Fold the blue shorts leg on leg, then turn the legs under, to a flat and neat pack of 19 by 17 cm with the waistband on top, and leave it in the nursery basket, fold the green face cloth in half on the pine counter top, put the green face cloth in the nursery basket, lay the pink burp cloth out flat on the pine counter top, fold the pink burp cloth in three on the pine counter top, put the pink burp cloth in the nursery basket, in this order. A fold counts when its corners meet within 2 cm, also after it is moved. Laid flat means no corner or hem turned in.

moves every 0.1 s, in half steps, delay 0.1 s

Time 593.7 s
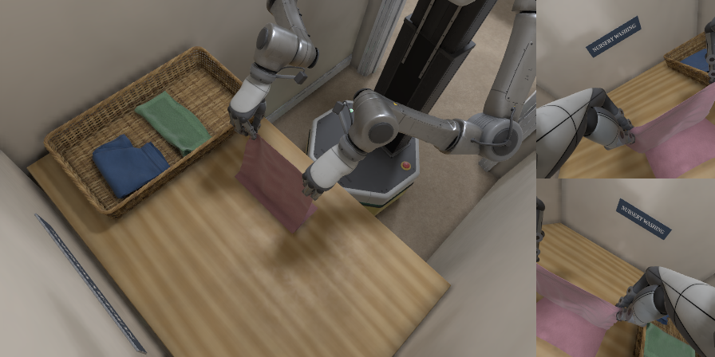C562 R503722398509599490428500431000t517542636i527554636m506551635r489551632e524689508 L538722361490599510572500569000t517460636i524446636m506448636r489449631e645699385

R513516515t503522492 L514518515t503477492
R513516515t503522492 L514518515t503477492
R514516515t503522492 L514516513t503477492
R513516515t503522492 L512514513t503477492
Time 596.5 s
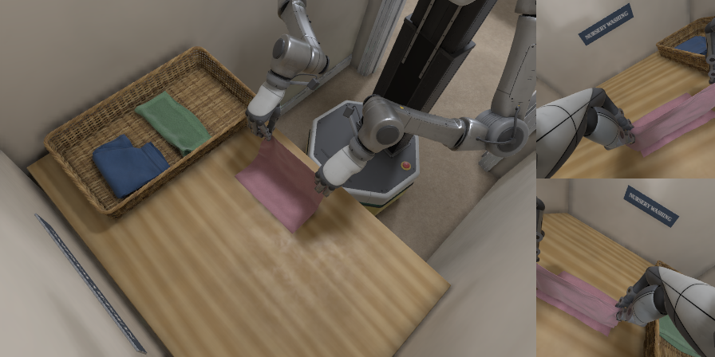C562 R513739408509599490428500431000t517542636i527554636m506551635r489551632e531701519 L549739371490599510572500569000t517460636i524446636m506448636r489449631e659709394

R514524515t503522492 L514524513t503477492
R513526515t503522492 L514524515t503477492
R513524515t503522492e503508512 L513524515t503477492
R513524515t503522492 L512524513t503477492
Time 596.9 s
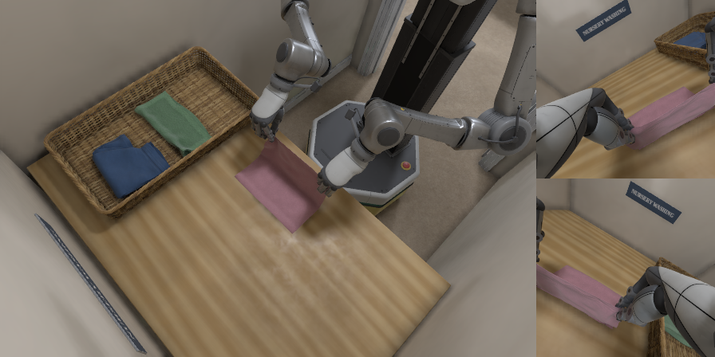C562 R516745410509599490428500431000t517542636i527554636m506551635r489551632e533704522 L552745373490599510572500569000t517460636i524446636m506448636r489449631e662710397

R512522513t503522492 L512522513t503477492
R511520511t503522492 L512520513t503477492
R511518511t503522492 L511518511t503477492
R510518512t503522492 L509516510t503477492
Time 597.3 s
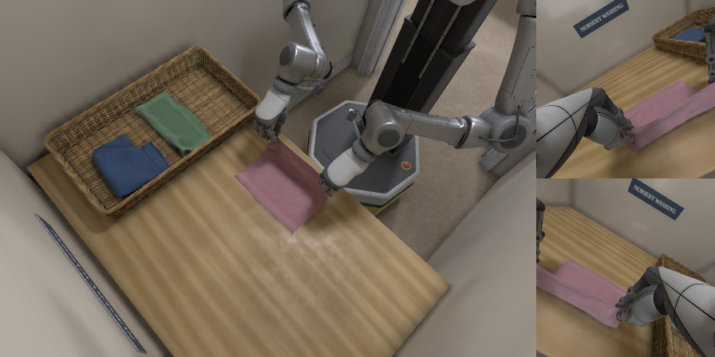C562 R519750413509599490428500431000t517542636i527554636m506551635r489551632e535706525 L554750376490599510572500569000t517460636i524446636m506448636r489449631e665712400

R507516510t503522492 L508514508t503477492
R506512507t503522492 L506512507t503477492
R500504500t503522492 L500506500t503477492
R495500495t503522492 L493500496t503477492
